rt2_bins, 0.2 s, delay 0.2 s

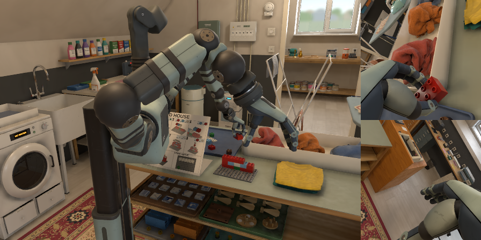R 435 -356 442, 0 0 -100, 100 0 0, 81, tips 13 -10 103, 18 89 104, 3 90 105, -11 90 102. L 440 478 138, -1 -1 -100, -87 -49 1, 26, tips 12 -20 104, 20 -59 105, 5 -59 105, -8 -36 46. Base. Camera 311 -975 701, -12 94 -31, 99 12 -2

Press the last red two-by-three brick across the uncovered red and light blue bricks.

0 128 128 128 128 128 128 0 128 128 128 128 128 128 128 128 128 128 128 128 137 97 127 128 128 158 218 128 128 128 128 128 128 128 128 128 128 128 128 128 128 128
